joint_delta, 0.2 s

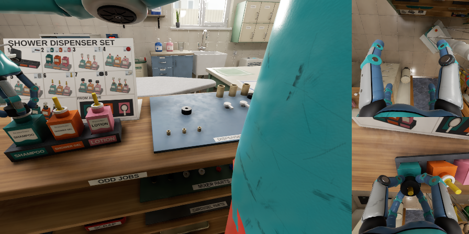R joints 80 17 -59 40 73 -91 -146, 603 -126 128, 0 0 -100, -100 -1 0, 34, tips 0 -24 123, 23 0 123, 0 23 123, -23 0 123. L joints 80 67 -51 103 -78 108 -34, 436 285 323, 0 0 -100, 0 -100 0, 126, tips 0 73 123, 73 0 123, 0 -73 123, -73 0 123. Torso joints 543. Base. Head -58 31. Camera 124 -76 281, 45 -73 -52, -85 -53 0

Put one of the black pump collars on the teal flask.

R496499499499498504499485t500510496i485500494m502485494r516500493 B500500500
